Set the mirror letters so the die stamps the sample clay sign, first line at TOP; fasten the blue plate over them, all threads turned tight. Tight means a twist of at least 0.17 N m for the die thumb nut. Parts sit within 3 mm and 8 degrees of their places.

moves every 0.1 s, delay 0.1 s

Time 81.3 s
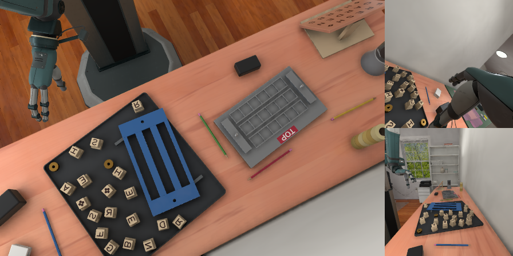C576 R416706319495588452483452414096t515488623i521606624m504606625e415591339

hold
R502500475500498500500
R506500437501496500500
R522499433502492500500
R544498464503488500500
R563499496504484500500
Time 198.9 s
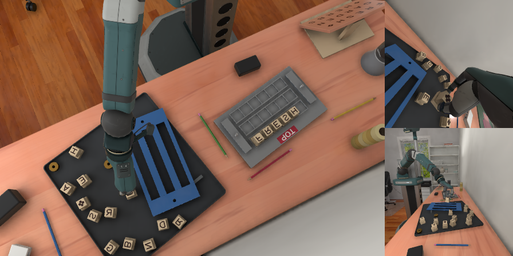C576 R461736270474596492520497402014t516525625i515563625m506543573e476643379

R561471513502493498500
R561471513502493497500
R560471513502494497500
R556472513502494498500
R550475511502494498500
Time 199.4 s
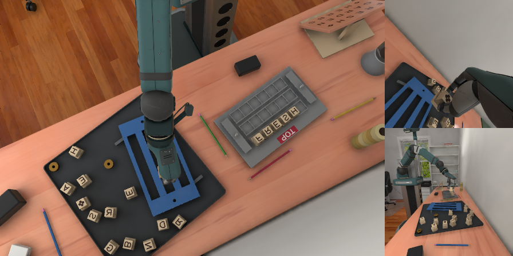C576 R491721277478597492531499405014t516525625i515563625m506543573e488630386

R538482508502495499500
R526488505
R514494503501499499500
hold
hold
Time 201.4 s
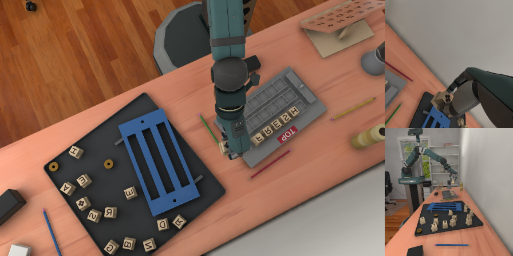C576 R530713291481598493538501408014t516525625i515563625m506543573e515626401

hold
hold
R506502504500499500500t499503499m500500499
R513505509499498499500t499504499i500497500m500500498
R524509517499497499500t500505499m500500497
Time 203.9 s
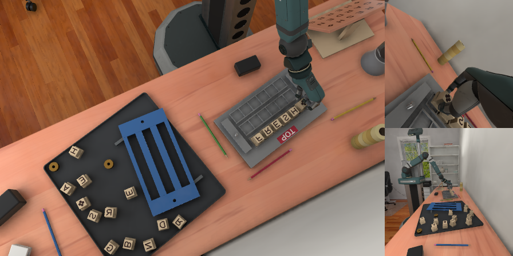C576 R597758336499599483566488426013t515526624i516563626m506543570e547636405

hold
hold
R499502500500502498500
R498505500501503497500
R499506500501503497500
R500504500
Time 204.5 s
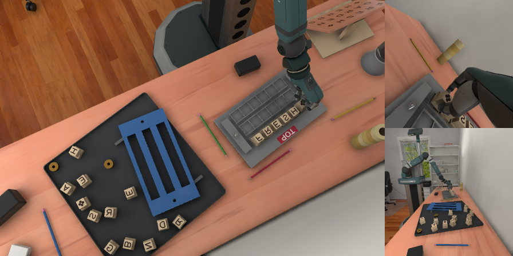C576 R596759336501599484564487424013t515526624i516563626m506543570e547637404

R499503500
R498501500t502504499i500497499
R498500500
R499500500500500500500
R500502499502500502500
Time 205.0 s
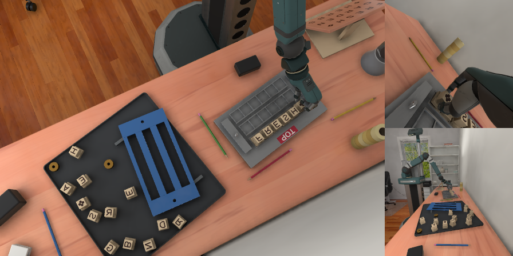C576 R596760336502599484563486424013t516526624i515563625m506543570e548638404

R502504498505500504500
R503504499505499503500
R504504501503499502500
hold
hold
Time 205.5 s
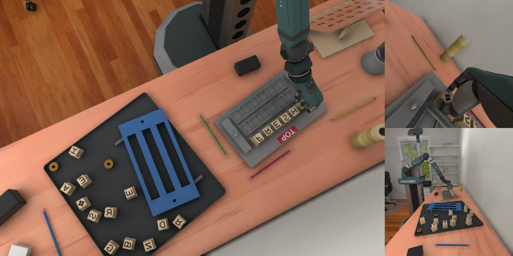C576 R597762336498599489564493424013t516526624i515563625m506543570e548639403

hold
Rt500502500i500498500
Rt499500500i500499500
Rt500498500i500502500
Rt500496500i500504500
Rt501496500i500504500
Rt500498500i500505500m500500501
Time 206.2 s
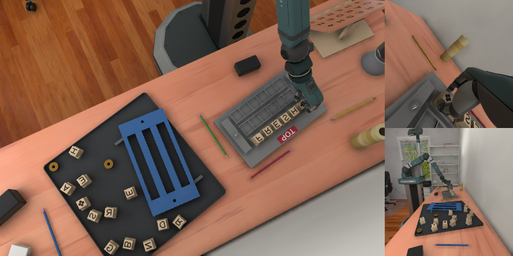C576 R597762336498599489564493424016t515524624i515565626m506543570e548639403

Ri500504500m500500502
Rt500501500
R500496500m500500502
R500488500m500500502
R499478499m500500502
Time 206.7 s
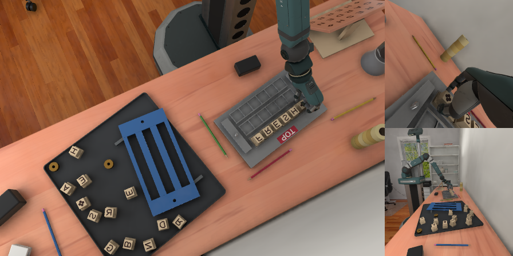C576 R597762336498599489564493424020t516522624i515571626m506543572e548639403

R499467498499500500500m500500502
R495461492498499501500
R489457483496498503500
R482456472495497505500
R478456465493496507500
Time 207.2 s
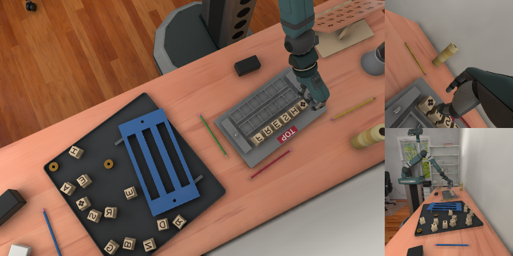C576 R595745332496599486565492425020t516523624i515571626m507543574e543629408

R476456462492495508500
R475457460492495508500
R475459461493495508500
R477463464493496508500
R481470471494497506500
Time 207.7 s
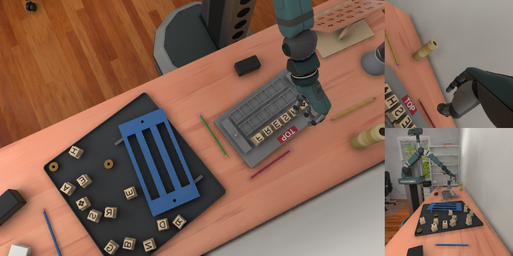C576 R583723313485595473572492431020t516523624i515571626m507543574e535624409

R486478480496498504500
R491488488498499503500
R496495494
hold
hold
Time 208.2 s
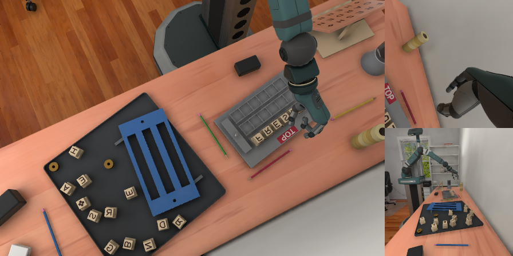C576 R577713303480592467575493435020t516523624i515571626m507543574e532623408

hold
B502500500
B508500500
B518500500
B528500500
B537500500
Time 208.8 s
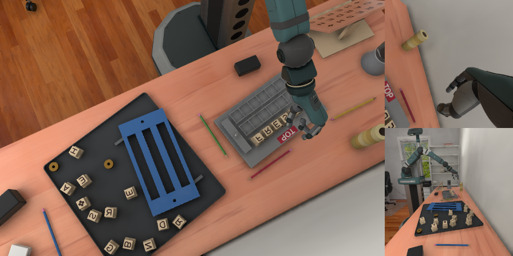C576 R575713302480592467575493435020t516523624i515571626m507543574e529623406

B545500500
B553500500
B560500499
B565500499
B569500499
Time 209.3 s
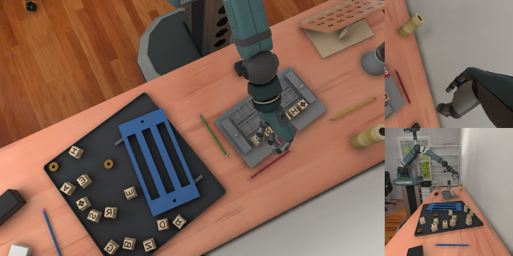C576 R553713291480592467575493434020t516523624i515571626m507543574e508623396

B572500500
B574500500
B574500500
B574500499
B571500499
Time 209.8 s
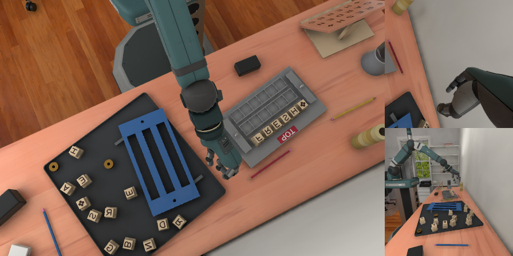C576 R520714275480592467575493434020t516523624i515571626m507543574e475623380

R500499501 B567500499
B562500500
B556500500
B549500500
B540500500
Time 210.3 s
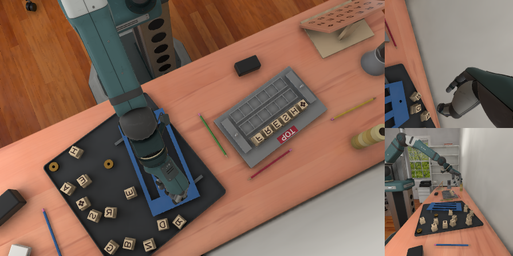C576 R489713260480592467575493434020t516523624i515571626m507543574e445623365

B532500500
B523500500
B513500500
hold
hold
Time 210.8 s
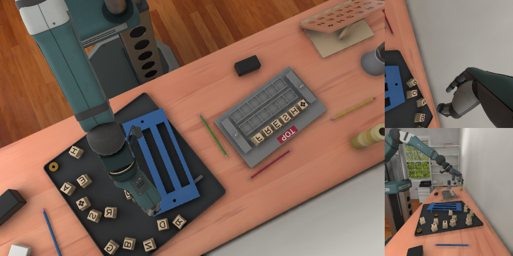C576 R476713253480592467575493434020t516523624i515571626m507543574e432623358

hold
hold
R495505496499500501500t500495500i500504500
R491511492497499502500t500493500i500507500
R483522484495498504500i500506500
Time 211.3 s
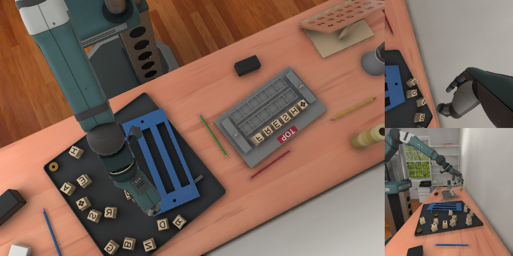C576 R476714253479592467575493434021t516522624i515572626m507543574e431624358

R476530478493498505500
R471537473492497506500
R467541470491497508500
R466543468490497509500
R466544469490497509500
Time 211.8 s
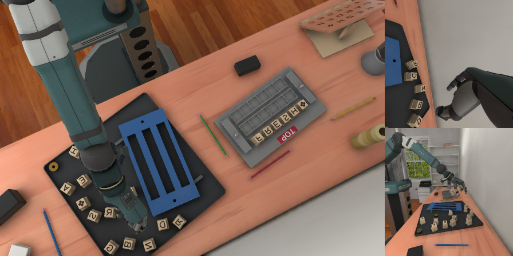C576 R463729241472585455578493438030t515516624i515578626m507543574e430634348

R468543471491497508500
R472541474492498508500
R477540479493498506500
R484538485495499505500
R491531492497499503500
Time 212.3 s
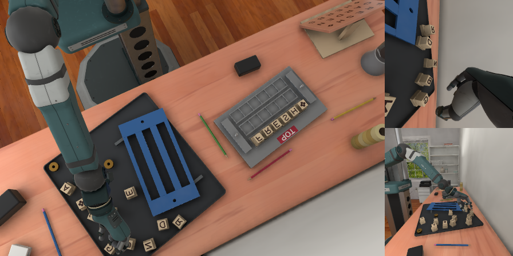C576 R448750227463573443582496442030t515516624i515578626m507543574e426653336

R497522498
R500511501499500500500
R500504501
hold
hold
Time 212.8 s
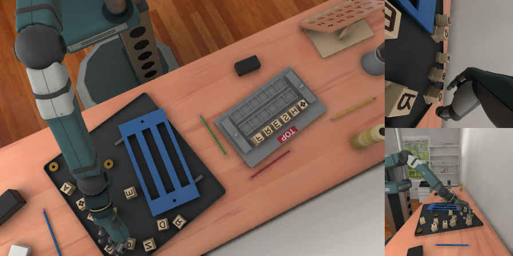C576 R446760224462571440582496443030t516516624i515578626m507543574e426662333

R500504500t500506500i500494500
R500509501
R500513501i500494500
R500512501t500504500i500494500
R500508501t500504500i500494500
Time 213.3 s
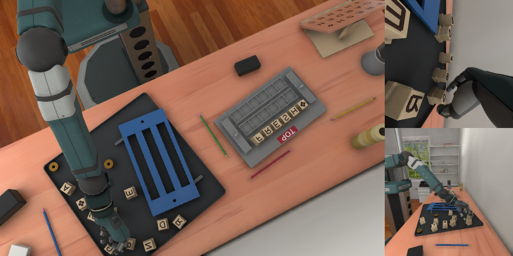C576 R446763225462571440582496443022t516521624i515572626m507543574e426664333

Ri500494500
Rt500504500i500494500
Rt499504500i500493500
Rt499504500i500493500
Rt500501500i500497499
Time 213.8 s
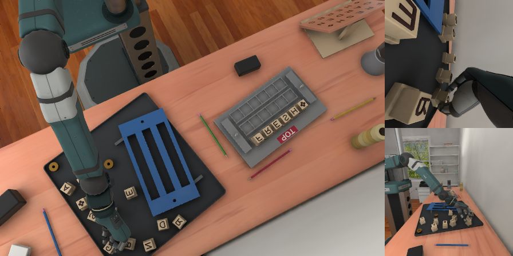C576 R446765225462571440582496443013t516526624i515564626m507543574e426666333

R500499500503502498500m500500499
R500499499507505494500
R499499497512510490500
R499498497516514486500
R498498496518519482500
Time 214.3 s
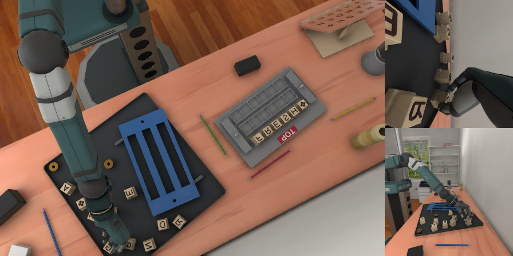C576 R446765225464578450578496437014t515525625i515563626m507543573e426666332

R498498496518523480500
R497498496516526479500
R497499497513528478500
R497499498510529478500
R497499498507529478500
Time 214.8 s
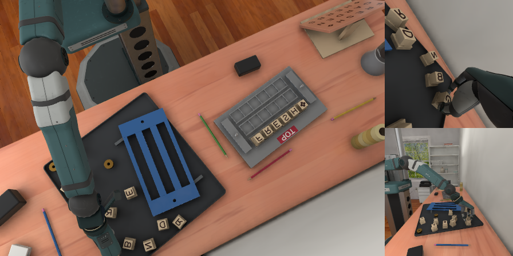C576 R446765224482598487544496411014t515525625i515563626m507543573e424672331

R496500499505530477500
R495500500502530477500
R495501501500529476500
R496501502497528476500
R496501502495527475500
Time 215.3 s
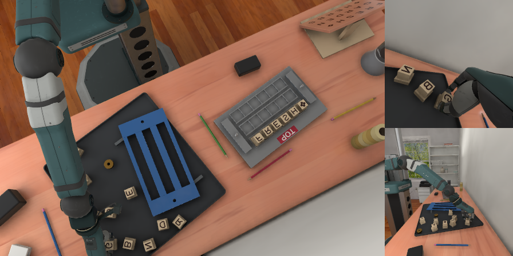C576 R445765224519598495492496400014t515525625i515563626m507543573e421671331

R496502503493525475500
R496503503491521476500
R497503504490517478500
R498502503491512483500
R498501502493508489500
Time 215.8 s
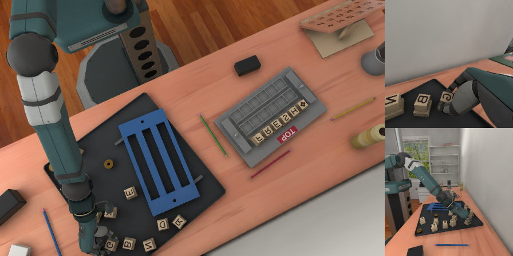C576 R445766224551580469452496412014t515525625i515563626m507543573e420667331

R499501501496504494500
R500501500499501498500
hold
R500500500
Rt500501500i500499500m500500499
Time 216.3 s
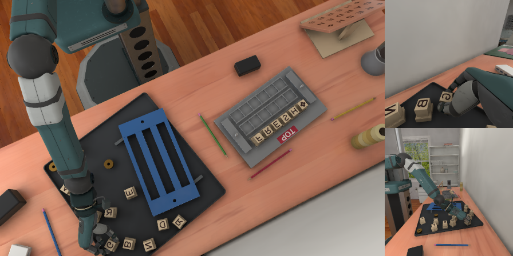C576 R445766224557572460445497416014t515525625i515563626m507543573e419668331

hold
Rt500499500i500501500m500500501
Rt500497500i500503500m500500501
Rt500495500i500506500
Rt500489500i500515500
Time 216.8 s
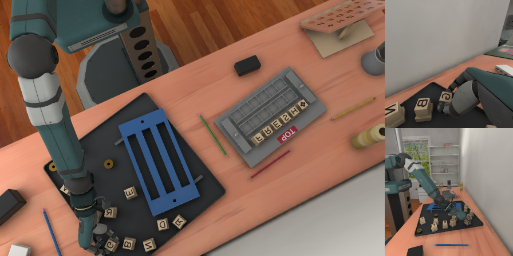C576 R445766225556572460445497416016t515523625i515564626m507544574e419668331

Rt500493500i500512500
Rt500496499
hold
hold
R500498500m500500501
R500492500
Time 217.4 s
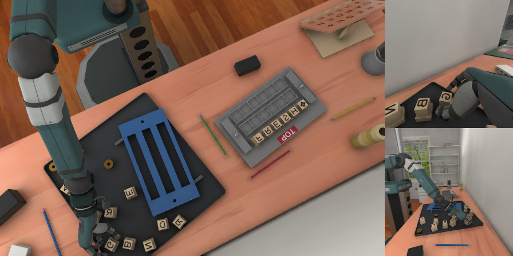C576 R445766225556572460445497416030t515515624i515578626m507544574e419668331

R500486500501499502500
R501484499505494509500
R502486498509488517500
R503491496511480525500
R504494496511474530500
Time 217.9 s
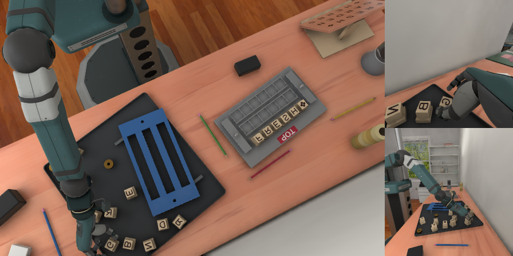C576 R445761224550581469453496412030t515515624i515578626m507544575e419663332

R505496497509469532500
R505497498505466531500
R505499499501464530500
R505500500497463529500
R505500502493463529500
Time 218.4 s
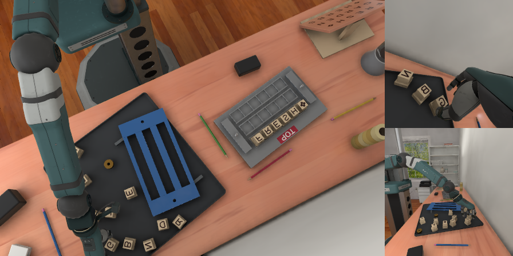C576 R445760224508600496508495400030t515515624i515578626m507544575e422668331

R505500503489464528500
R504501505484466527500
R503503506481468527500
R502503506478473524500
R501503505478478521500
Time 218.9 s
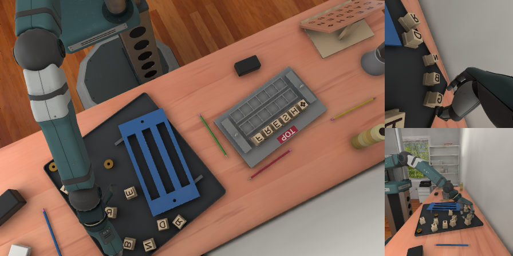C576 R446760224469589467566495425030t515515624i515578626m507544575e425664333

R500502504482485516500
R500502503488491511500
R500501501494496505500
hold
hold
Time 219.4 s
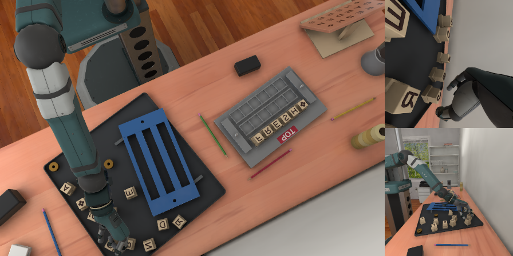C576 R446760225462567437584496445030t515515624i515578626m507544575e426662334

R500495501501501498500
R500491500502504494500
R499490500504509487500
R498494499507514480500
R498496499509518475500
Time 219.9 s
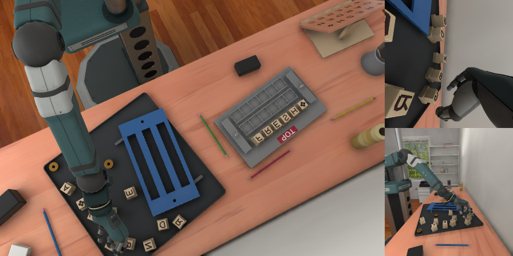C576 R446758225464572441580491440030t515515624i515578626m507544575e425660334

R497497499509521472500
R497497499509522470500
R497498499509523470500
R497499500509523471500
R496499500509523471500
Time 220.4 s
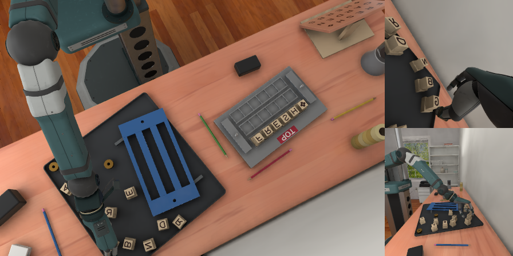C576 R446757225488592463543472414030t515515624i515578626m507544575e423659334

R495499501509524471500
R495500501508524471500
R496501501508524472500
R496501501508524473500
R496501502507522474500
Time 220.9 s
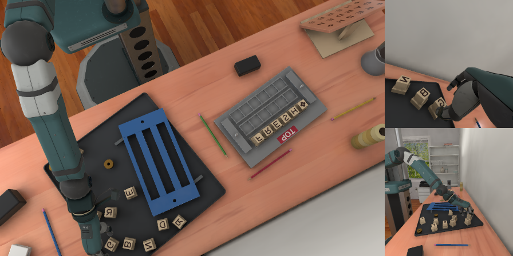C576 R445757226524594476490478403030t515515624i515578626m507544575e421658333

R497503502506520477500
R498506501504514484500
R498510501503508491500
R499508501
hold
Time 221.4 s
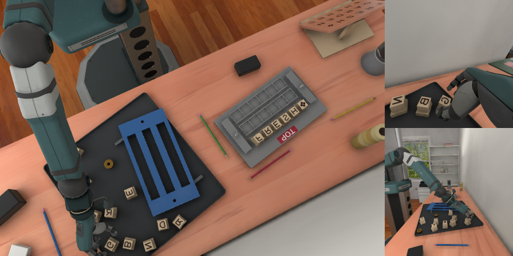C576 R445759227547584474457496410030t515515624i515578626m507544575e420660333

hold
hold
R499494500499498502500
R500489500498496505500
R501489499495490511500
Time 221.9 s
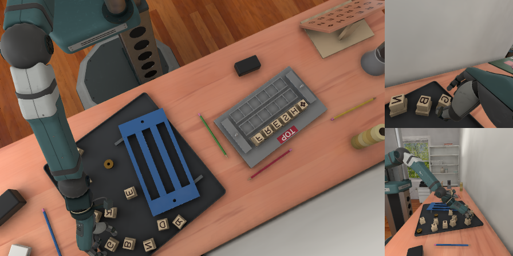C576 R445759227546585474458495409030t515515624i515578626m507544575e420660333

R502495500492484518500
R503498499490479524500
R504499500489478527500
R504499500488477529500
R504500501487478529500
